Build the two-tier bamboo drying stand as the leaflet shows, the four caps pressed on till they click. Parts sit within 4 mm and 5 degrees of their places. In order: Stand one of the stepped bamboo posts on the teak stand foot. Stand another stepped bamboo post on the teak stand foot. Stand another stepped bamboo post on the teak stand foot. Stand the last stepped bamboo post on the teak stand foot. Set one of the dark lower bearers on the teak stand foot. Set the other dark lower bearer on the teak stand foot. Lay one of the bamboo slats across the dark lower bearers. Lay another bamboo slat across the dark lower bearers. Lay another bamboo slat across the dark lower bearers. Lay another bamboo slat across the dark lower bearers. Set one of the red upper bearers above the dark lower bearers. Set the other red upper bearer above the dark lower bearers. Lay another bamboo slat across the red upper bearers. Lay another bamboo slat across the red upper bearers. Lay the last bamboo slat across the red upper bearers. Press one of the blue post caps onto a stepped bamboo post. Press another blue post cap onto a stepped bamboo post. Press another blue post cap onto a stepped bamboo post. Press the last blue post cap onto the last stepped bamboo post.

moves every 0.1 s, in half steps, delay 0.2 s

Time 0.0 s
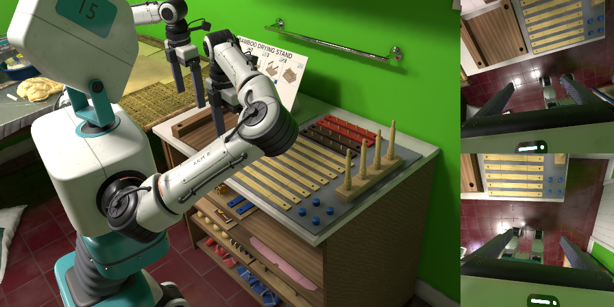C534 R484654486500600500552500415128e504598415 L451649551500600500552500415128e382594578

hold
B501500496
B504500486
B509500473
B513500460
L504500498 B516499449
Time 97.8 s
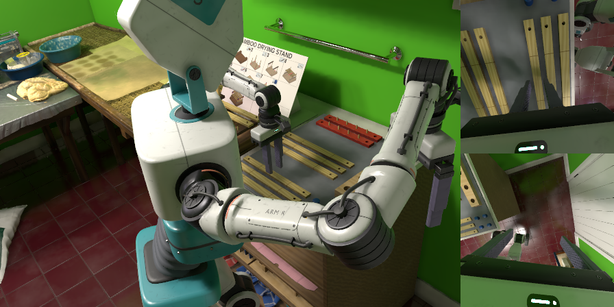C534 R572653419500600500525500403128e530612362 L508723547500600500421500438034e458648602

L500522500
hold
hold
L500498500500500500466
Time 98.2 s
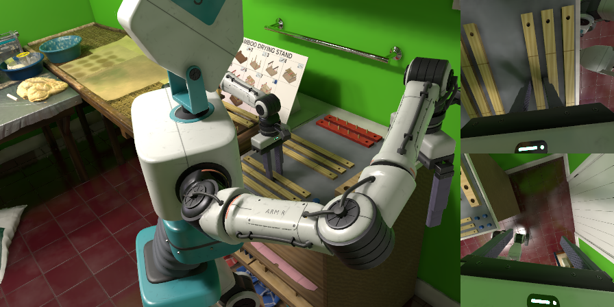C534 R572653419500600500524500403128e530612362 L508728547500600500421500438034e458650602

hold
L500500500
hold
hold
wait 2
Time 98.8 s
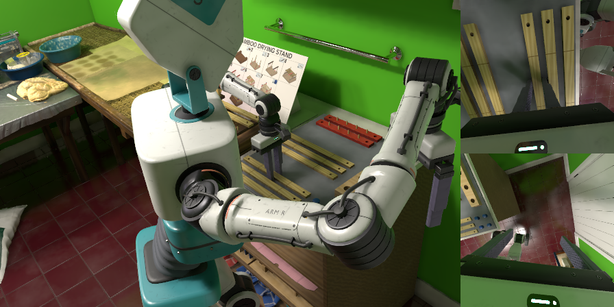C534 R572653419500600500525500403128e530612362 L508728547500600500421500438023e458650602

hold
L500488500
L500472500
L498448504
L495428510
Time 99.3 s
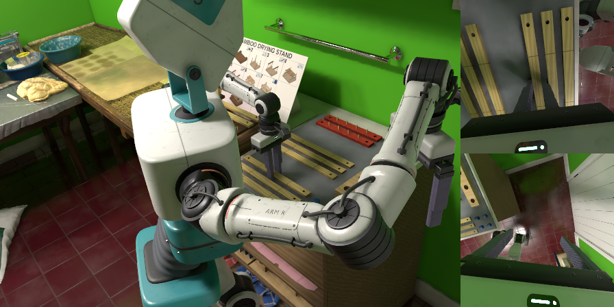C534 R572653419500600500525500403128e530612362 L508725547500600500421500438023e458649602

L485416527
L475416546
L464428561500500502500
L455444572
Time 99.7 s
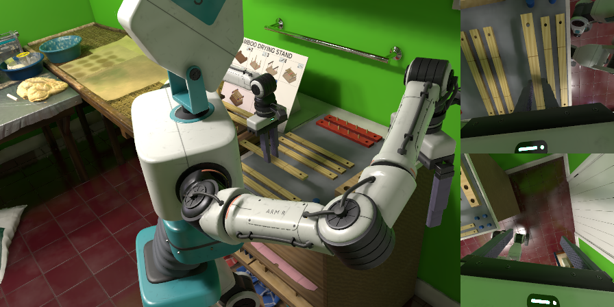C534 R572653419500600500525500403128e530612362 L505707553501600500421501438023e450642604

L446464581502498502500
L441478585
L439486586
L439492588502498500500e397490468
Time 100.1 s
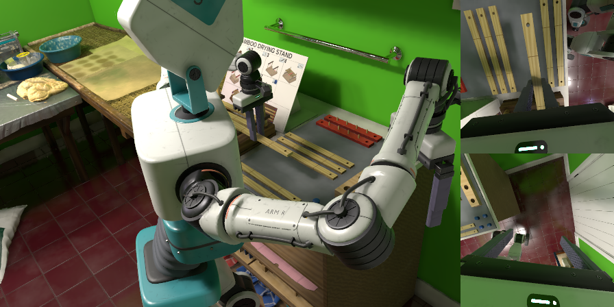C534 R572653419500600500525500403128e530612362 L494698570500600500422500438023e426637602

L439494588
L439496588500498500500
L437498588500498502500
L437500588502498502500
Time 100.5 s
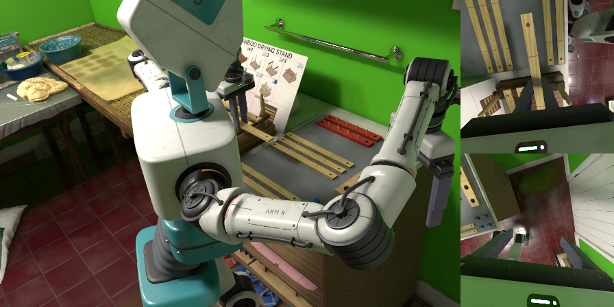C534 R572653419500600500525500403128e530612362 L480697589501600500423500437023e405634594

L437504586e459498470
L439506586502498500500e463504472
L444510579
L451514569
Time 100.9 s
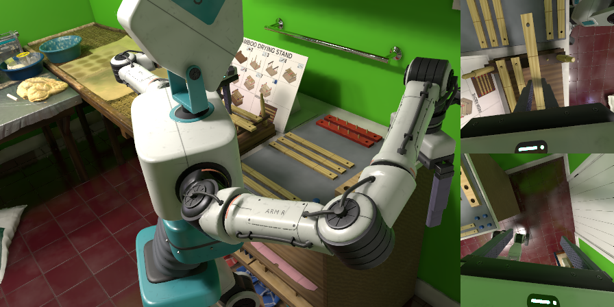C534 R572653419500600500525500403128e530612362 L467697609500600500424500436023e395633586

L465514549
L479510528500498500500
L491506511
L498502504
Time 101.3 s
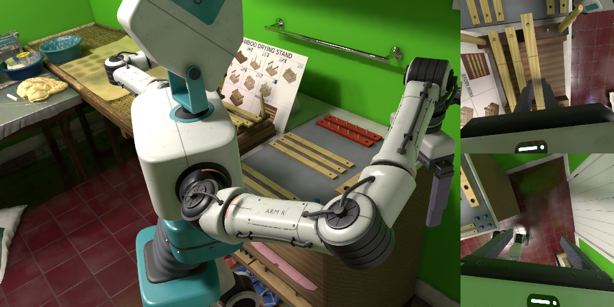C534 R572653419500600500524500403128e530612362 L459700620500600500424500435023e392633584

hold
hold
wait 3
L500508500
L500516500502500502500
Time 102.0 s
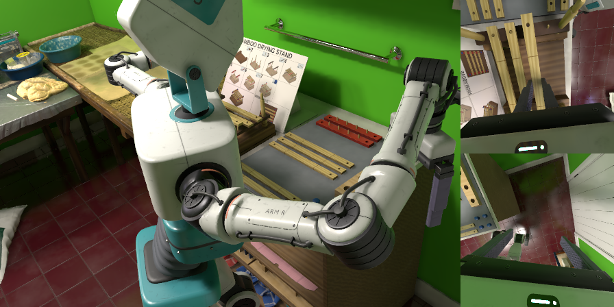C534 R572653419500600500525500403128e530612362 L458700620500600500424500435023e392633584

L500522500
L500524500
L500522500
L500518500
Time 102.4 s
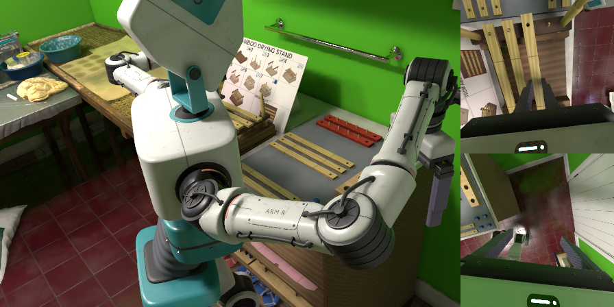C534 R572653419500600500525500403128e530612362 L458705620499600500424500435023e393632584

L500512500
hold
L500502500500500500500
hold
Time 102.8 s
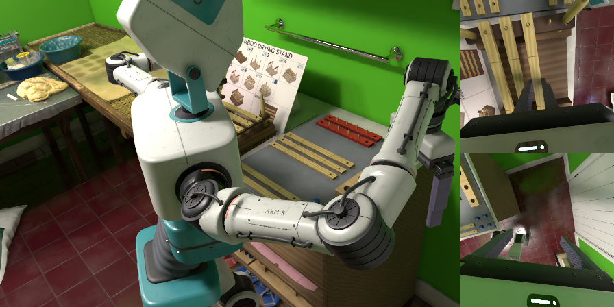C534 R572653419500600500525500403128e530612362 L458707620500600500424500435023e393632585

L500502500500500500510
L500502500500500500508
hold
hold
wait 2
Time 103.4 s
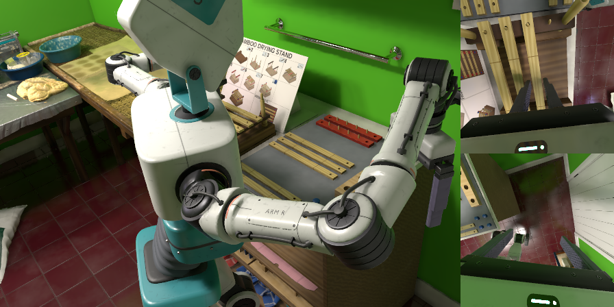C534 R572653419500600500525500403128e530612362 L458708620500600500424500435031e393632585

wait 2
L500488500
L500474500e500508500
L506462497
L517456490
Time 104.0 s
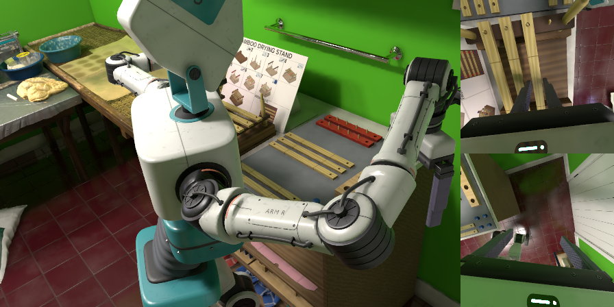C534 R572653419500600500525500403128e530612362 L458706620499600500424500435031e392633584

L539466474
L562480458500502500500
L578494447
L586504442498502500503
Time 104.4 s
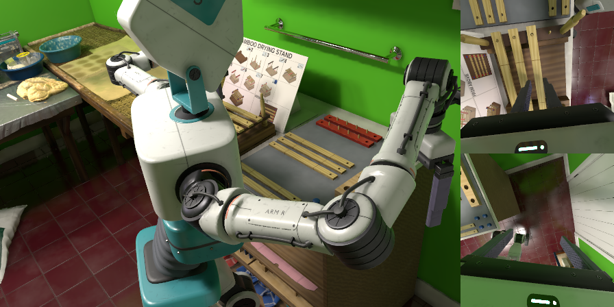C534 R572653419500600500525500403128e530612362 L464698616500600501424500435031e396633588

L589512438
L589516438
L587520438500502500500
L584524440
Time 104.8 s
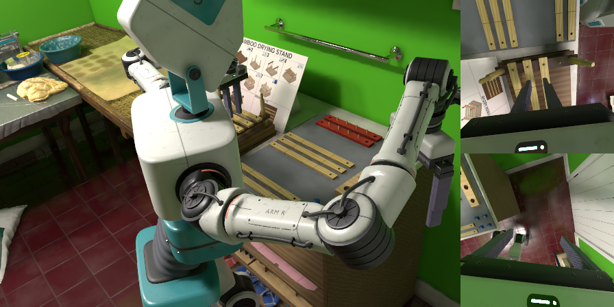C534 R572653419500600500525500403128e530612363 L483699603499600500423500436031e411634597

L582528440
L583532438500502498500
L581536438
L579538437
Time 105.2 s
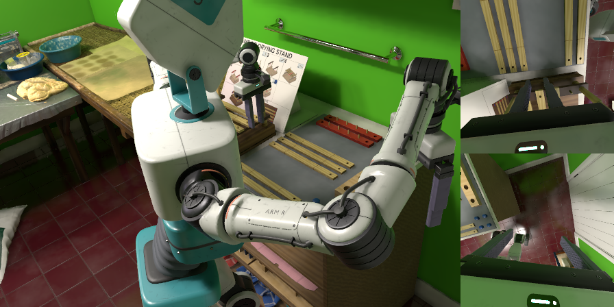C534 R572653419500600500525500403128e530612363 L502705590499600501423500437034e431638603

L580538440498502498500e596518502
L578536439
L574532445
L563532452
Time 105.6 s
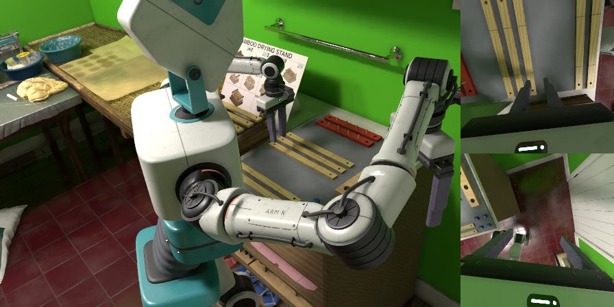C534 R572653419500600500525500403128e530612363 L519713576499600500422499438034e453643603

L546522464
L528512479
L513506491
hold
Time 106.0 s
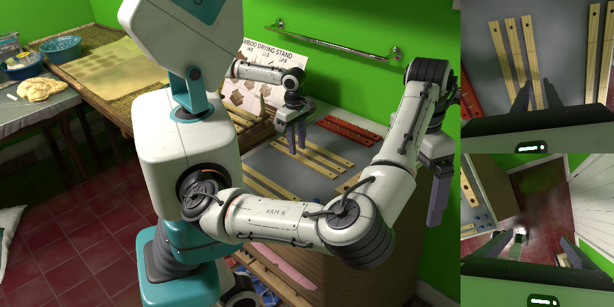C534 R572653419500600500525500403128e530612363 L532719566499600500422500438034e466646600

L500500500
hold
hold
hold
hold
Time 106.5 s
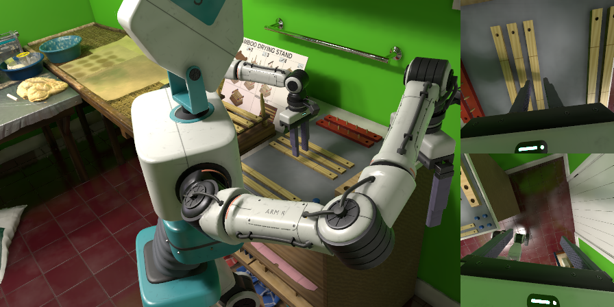C534 R572653419500600500525500403128e530612363 L533720566500600500422500438034e466647600

hold
L500516500500502500500
L500532500
L500538502
L500534500
L498520500
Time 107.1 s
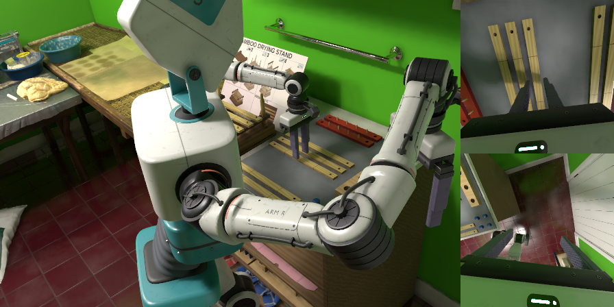C534 R572653419500600500525500403128e530613363 L533724566500600500421500438034e466648600

hold
hold
L500500498500500500466
hold
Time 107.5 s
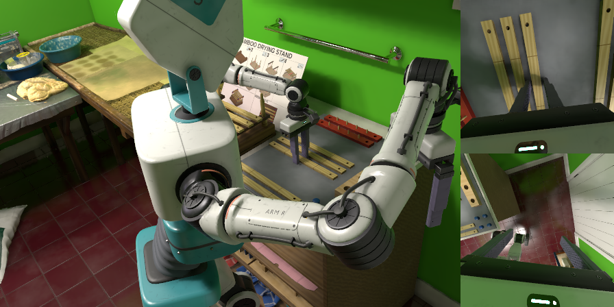C534 R572653419500600500525500403128e530613362 L532728566500600500421500439034e466649600

L500500500
hold
hold
hold
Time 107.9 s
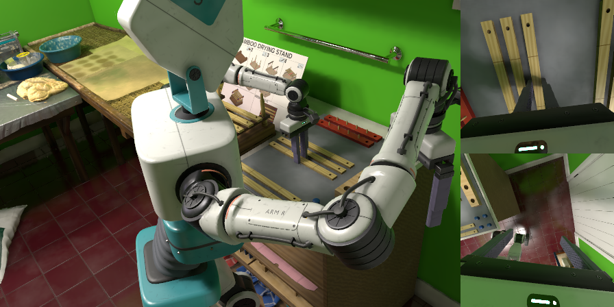C534 R572653419500600500525500403128e530613362 L532728566500600500421500439023e466649600

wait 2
L500488500
L500474500
L498450500
L492430503
L477418510e477464510
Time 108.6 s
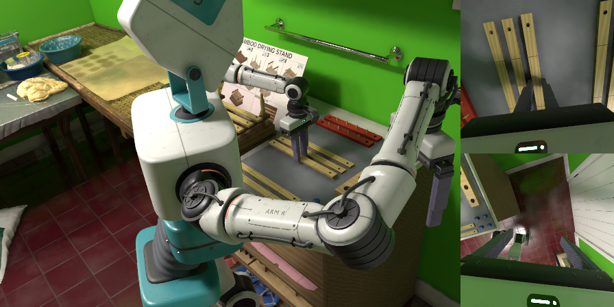C534 R572653419500600500525500403128e530613363 L532724566500600500421500439023e466648600

L458418518
L439428526502498502500
L426442535
L419460544
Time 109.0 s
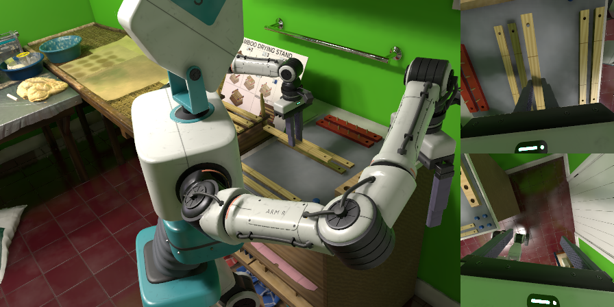C534 R572653419500600500525500403128e530613363 L526706569501600500421501438023e456641603

L415476550
L410486551500498502500
L410492551
L410496551
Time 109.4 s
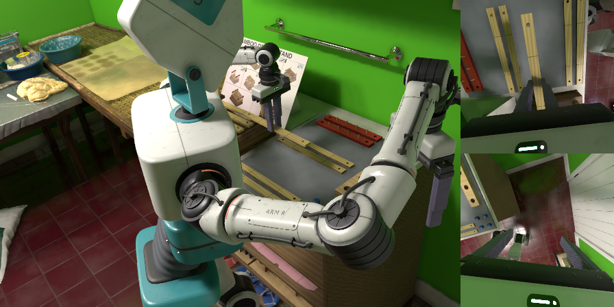C534 R572653419500600500525500403128e530613363 L508698579500600501422501438023e434638603

L410496551500498502500
L412496552
L412498552500498500500
L410500553e413498449
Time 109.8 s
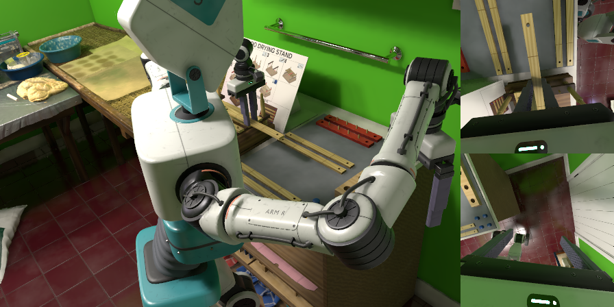C534 R572653419500600500525500403128e530613362 L488697590500600500423500437023e411635597

L410500553500498502500e421500448
L412502552e433500449
L412506552500498502500
L421512548
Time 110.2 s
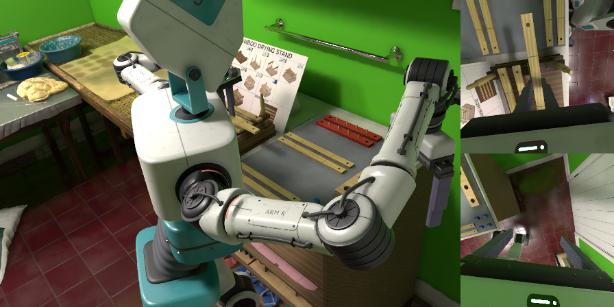C534 R572653419500600500524500403128e530612362 L468697602500600500423500436023e393635585

L432514539
L453512527502498500500
L472510517
L487506509
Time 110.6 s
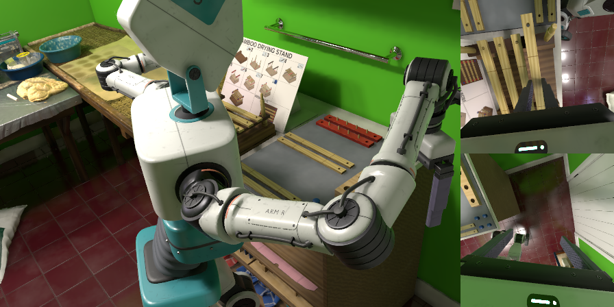C534 R572653419500600500525500403128e530612362 L452699611500600500424500435023e385634577

hold
hold
hold
hold
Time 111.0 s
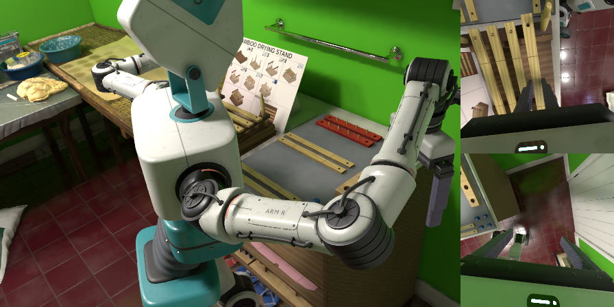C534 R572653419500600500524500403128e530612362 L449700613500600500424500435023e384634576

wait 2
L500508500
L500516502
L500522502
L500524500e502510502
L500522498
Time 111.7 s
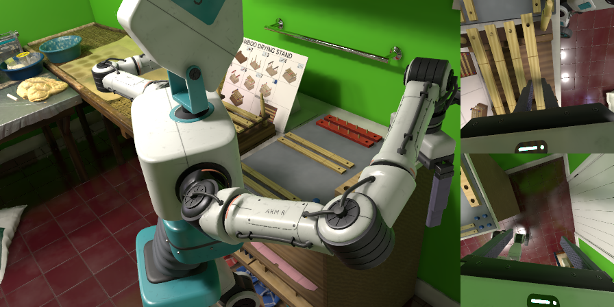C534 R572653419500600500525500403128e530612362 L449703613500600500424500435023e384634576

L500518500
L498510500
L500504500
hold
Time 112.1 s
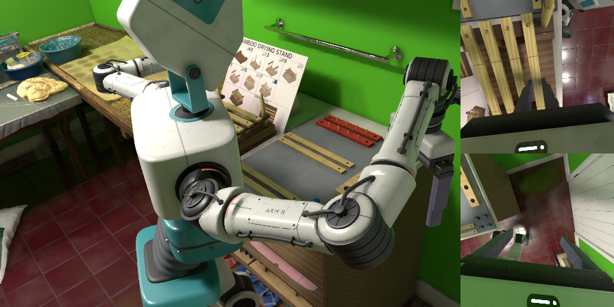C534 R572653419500600500525500403128e530612362 L449707613500600500424500435023e384635576

L500502500
L500502500500500500510
L500502500500500500508
hold
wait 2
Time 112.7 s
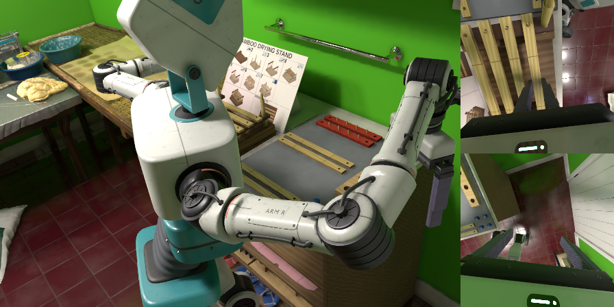C534 R572654419500600500524500403128e530612362 L449708613500600500424500435032e384635576

hold
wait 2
L500488500
L502472500
L508456501500498500500
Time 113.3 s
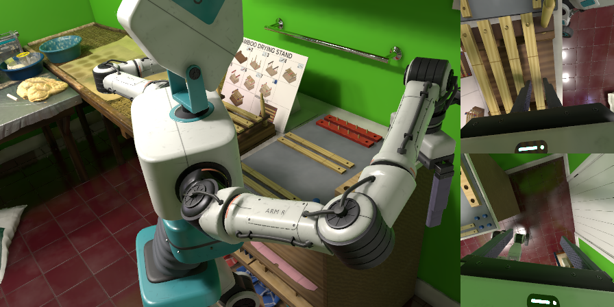C534 R572653419500600500524500403128e530612362 L449707613500600500424500435031e384635576

L518446502500494500500
L542446502500486498500
L568450503502480498500e546502547
L590456503502474496500e563504558
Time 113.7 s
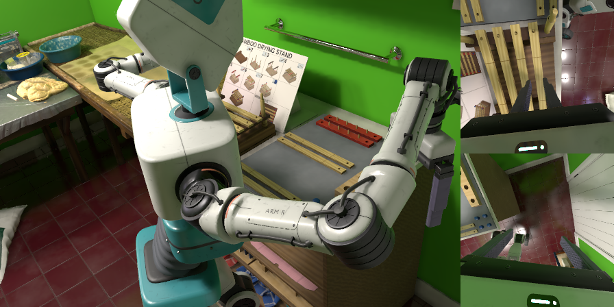C534 R572653419500600500525500403128e530612362 L454696613501600501428501431031e387633579

L600462504503468494535e570504559
L604466504503466494500e581502558
L606468505503466494500
L606470505503468494500
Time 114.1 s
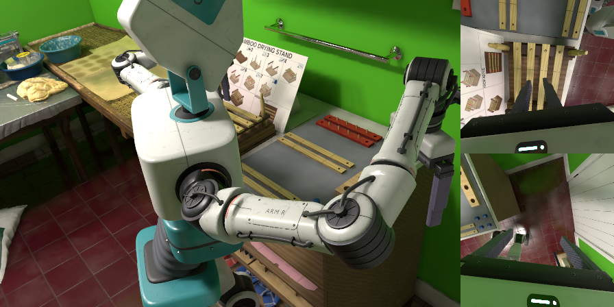C534 R572653419500600500525500403128e530612362 L475687614503600503446505416041e402634592

L606474503503468492500
L608484501503466492500
L609494499501464492500
L607514495501466492500
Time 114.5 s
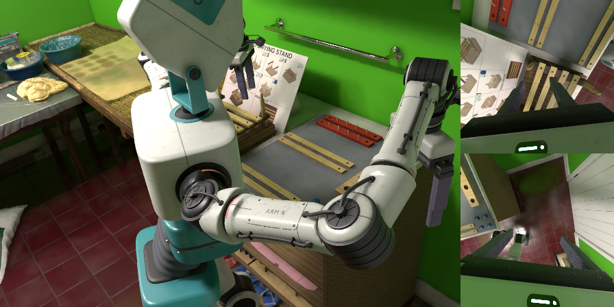C534 R572653419500600500524500403128e530612362 L499681615507600506469508405066e423636601

L603530490501468492500
L602540488501468492500
L601544490501468490500
L599546490501468490500e575510497
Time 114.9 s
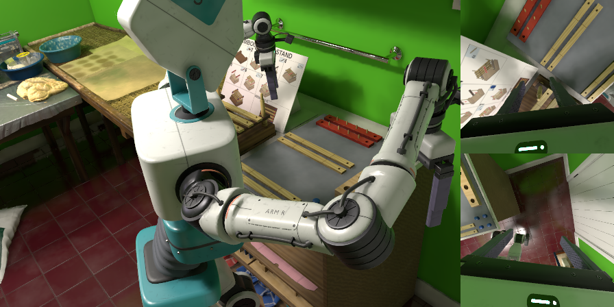C534 R572653419500600500525500403128e530612362 L522687613510599508494508401066e443639604

L598546490501468490500
L599546492501468490500
L599550494501468490500
L599550494499468490500
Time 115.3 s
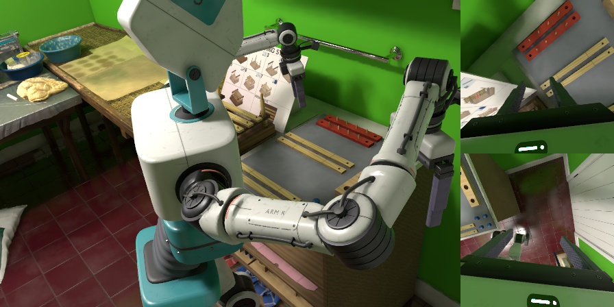C534 R572653419500600500525500403128e530612362 L544697610514599511520508402066e461642602

L599548494499468490500
L599548496499468490500
L597548496499470490500
L591544497501472490500
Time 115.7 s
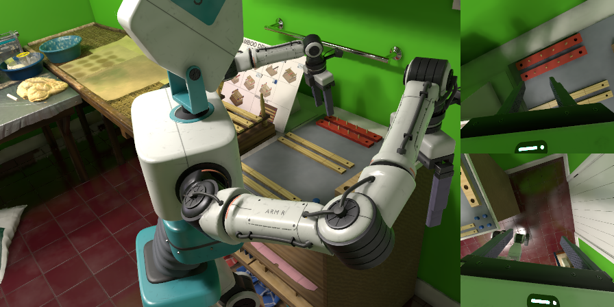C534 R572653419500600500525500403128e530612362 L566708608517598513544504410066e480647594

L581538498501474490500
L558528500501482492500
L534516501501490494500
L516506504
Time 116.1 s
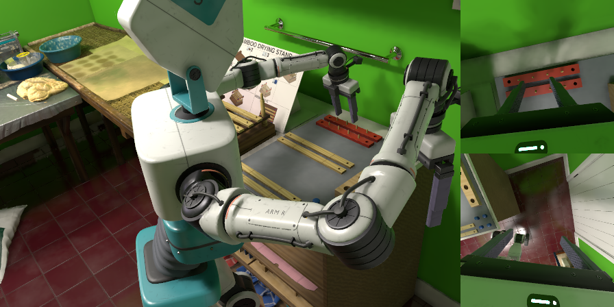C534 R572653419500600500525500403128e530612362 L583716607519597515560501420066e497650582

L506500503502498498500
hold
L500500502
hold
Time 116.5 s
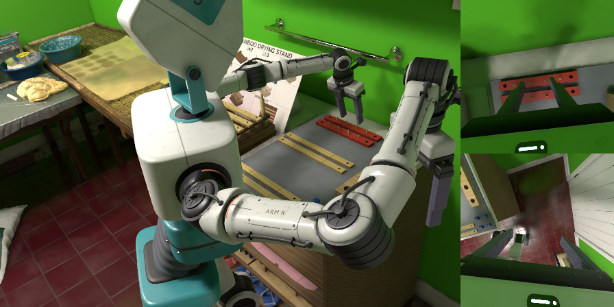C534 R572653419500600500525500403128e530612362 L586717607520597516562500421066e498650580

hold
hold
hold
L500514502
L500526502498500500500
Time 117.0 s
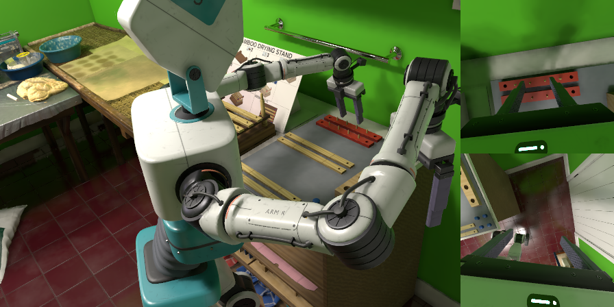C534 R572653419500600500525500403128e530612362 L585717607520597516562500421066e498650580

L502532502
L502528500
L500516498
hold
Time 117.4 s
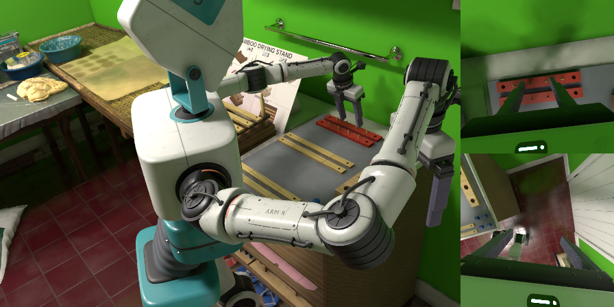C534 R572653419500600500525500403128e530612362 L586722608520597515562500421066e499653579

hold
L500500500500500500460
L500500500500500500460e500492502
L500500500500500500460
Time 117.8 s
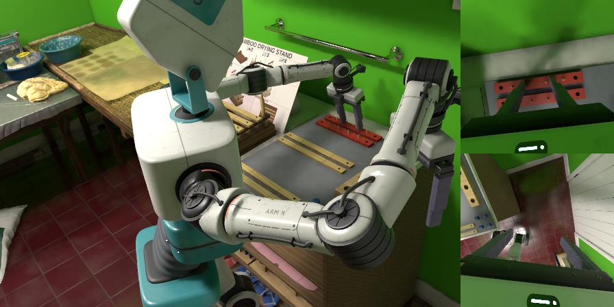C534 R572653419500600500525500403128e530612362 L585724608520597516562500421066e499653579

hold
L500500500500500500460
L500500500500500500490
L500500500500500500490
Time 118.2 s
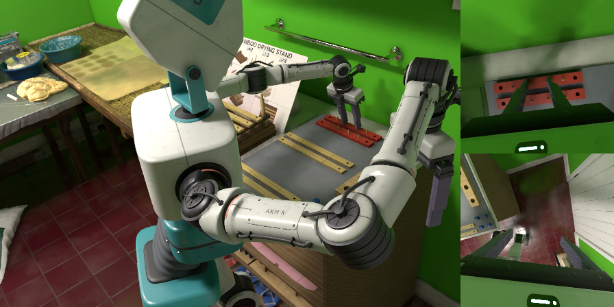C534 R572653419500600500524500403128e530612362 L585724608520597516562500421051e499652579

L500500500500500500490
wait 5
L500488500
L500472500
L498452500
L494438497500498500500
L477430492498492502500
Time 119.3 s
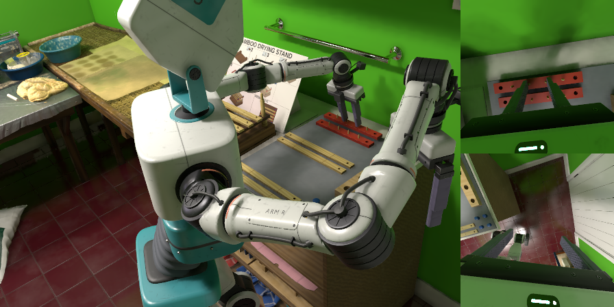C534 R572653419500600500524500403128e530612362 L585718608520597516562500421051e498650581

L457428484496484502500
L438432478496476502500
L424434474494470503500
L416440480494468503500e442476540
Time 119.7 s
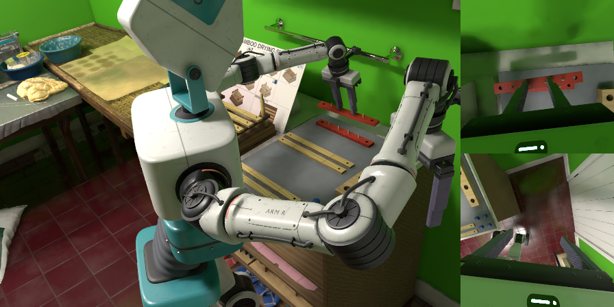C534 R572653419500600500525500403128e530612362 L577702605519597517570499429051e490645589

L413446489494468503500
L410456511494470503500
L410464531496472504500
L411468545496474504500
